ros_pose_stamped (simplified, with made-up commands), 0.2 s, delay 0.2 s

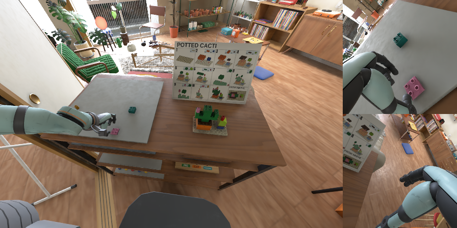R 448 -367 378, -8 3 -100, 90 -42 -8, 81, tips 13 -10 103, 18 89 104, 3 90 105. L 404 322 42, -3 0 -100, -100 -1 3, 27, tips 13 -12 91, 13 -67 92, 5 -37 62. Base. Head 7 43. Camera 146 10 500, 62 9 -78, 12 -99 -2
right_pose: {position: {x: 0.4482, y: -0.3671, z: 0.3775}, orientation: {x: -0.843, y: -0.537, z: 0.024, w: 0.035}}
right_gripper: {position: 0.0806}
right_thumb: {thumb_x: 0.0127, thumb_y: -0.0104, thumb_z: 0.1033}
right_index: {index_x: 0.0178, index_y: 0.0890, index_z: 0.1043}
right_middle: {middle_x: 0.0034, middle_y: 0.0896, middle_z: 0.1053}
left_pose: {position: {x: 0.4035, y: 0.3219, z: 0.0420}, orientation: {x: 0.712, y: -0.702, z: -0.011, w: 0.013}}
left_gripper: {position: 0.0273}
left_thumb: {thumb_x: 0.0128, thumb_y: -0.0118, thumb_z: 0.0908}
left_index: {index_x: 0.0131, index_y: -0.0667, index_z: 0.0917}
left_middle: {middle_x: 0.0051, middle_y: -0.0367, middle_z: 0.0625}
base: {forward: 0.0000, left: 0.0000, turn_left: 0.000}
head: {pan: 0.122, tilt: 0.748}

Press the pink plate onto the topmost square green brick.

right_pose: {position: {x: 0.4483, y: -0.3671, z: 0.3776}, orientation: {x: -0.843, y: -0.537, z: 0.023, w: 0.035}}
right_thumb: {thumb_x: 0.0126, thumb_y: -0.0103, thumb_z: 0.1033}
left_pose: {position: {x: 0.4044, y: 0.3200, z: 0.0205}, orientation: {x: 0.712, y: -0.702, z: -0.011, w: 0.013}}
left_gripper: {position: 0.0276}
left_thumb: {thumb_x: 0.0129, thumb_y: -0.0116, thumb_z: 0.0908}
left_index: {index_x: 0.0130, index_y: -0.0674, index_z: 0.0920}
left_middle: {middle_x: 0.0049, middle_y: -0.0367, middle_z: 0.0631}
base: {forward: 0.0000, left: 0.0001, turn_left: 0.000}
head: {pan: 0.123, tilt: 0.748}
